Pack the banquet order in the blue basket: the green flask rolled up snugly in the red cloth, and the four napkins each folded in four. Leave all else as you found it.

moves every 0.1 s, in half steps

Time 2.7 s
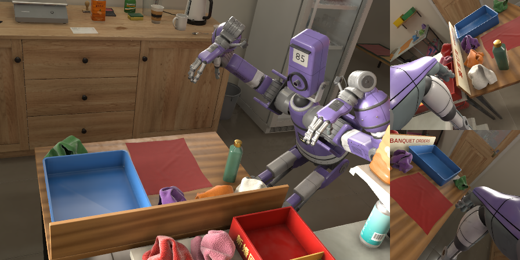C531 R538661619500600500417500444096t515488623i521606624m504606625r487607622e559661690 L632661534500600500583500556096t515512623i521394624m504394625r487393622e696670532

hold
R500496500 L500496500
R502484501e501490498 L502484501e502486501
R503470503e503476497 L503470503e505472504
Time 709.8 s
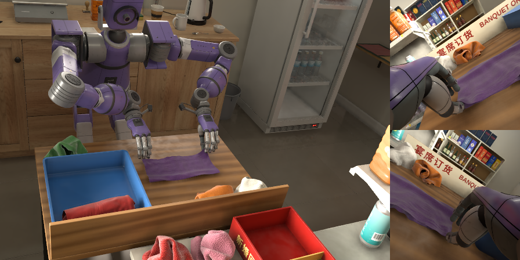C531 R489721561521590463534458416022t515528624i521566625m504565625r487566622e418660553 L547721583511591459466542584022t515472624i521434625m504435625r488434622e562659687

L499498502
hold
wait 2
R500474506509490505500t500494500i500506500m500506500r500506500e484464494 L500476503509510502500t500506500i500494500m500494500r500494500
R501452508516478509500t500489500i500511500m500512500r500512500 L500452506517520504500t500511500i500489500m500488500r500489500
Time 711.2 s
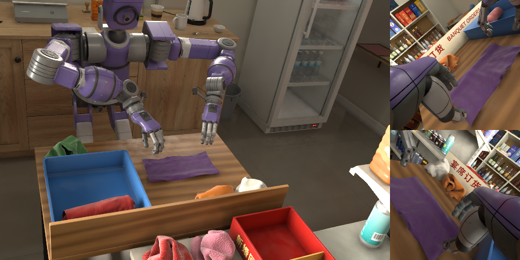C531 R496708554517598487576479439050t515514624i521579625m504579625r487580622e402640551 L543708582500597477510523597050t515486624i521421625m504421626r488421622e562655689

R538490456503466508500e512468508 L481492486510532495500
R538490459505466507500 L479494484511532494500
R539494465506464508500 L479496484509534492500
R539494470505464510500 L478496486508534494500
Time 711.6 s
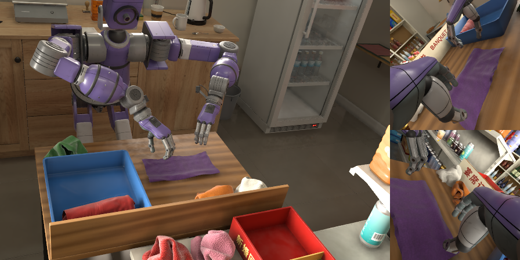C531 R504706546513599494590486458050t515514624i521579625m504579625r487580622e406633553 L539707579499599484533515593050t515486624i521421625m504421626r488421622e564656681

R537496479502464507500e540482511 L478498486505534494500
R533498489500466506500e528514501 L478500486504534493500
R532504493500466506500 L478502486502534491500
R534508498500466506500 L478506486501534490500
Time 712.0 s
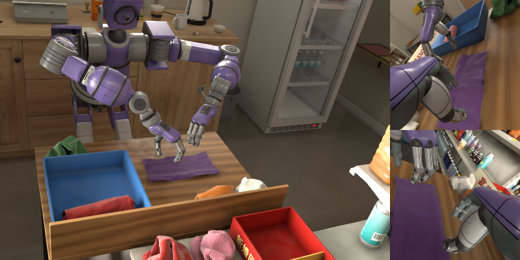C531 R511705543509600497598491481050t515514624i521579625m504579625r487580622e413634554 L535707577501599487555510583050t515486624i521421625m504421626r488421622e565657673

R536514502500466506500 L476512487498534490500e503500469
R536516505500466506500 L475514486497534492500
R537518506500466506500 L475516486498534490500
R540520506499466504500 L473520485498534490500
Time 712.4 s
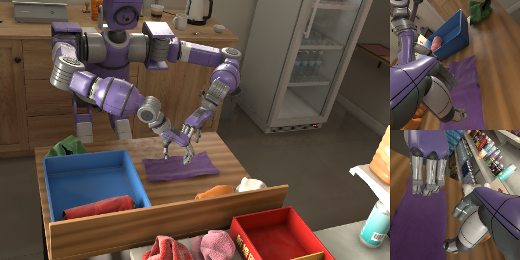C531 R518708544505600500600495505050t515514624i521579625m504579625r487580622e420647553 L530709574505599485574507567050t515486624i521421625m504421626r488421622e565658666

R543526508499464504500 L472522484498536490500
R545528510499466504500 L472524484498534490500
R545530512498466506500 L471526485498534490500
R541530514498468506500 L472526486497532492500
